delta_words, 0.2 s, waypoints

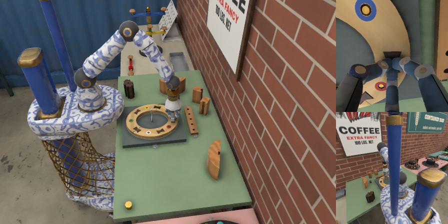R 14 1007 1069, 0 100 0, 82 0 -57, 0, tips 0 -6 147, 6 3 147, -5 3 147. Base. Camera 1068, -1 67 74, 100 2 0

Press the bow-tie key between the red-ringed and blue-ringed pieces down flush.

R up 13 away 1 tipaway 0t500510495i486492491m513492492 B499500500
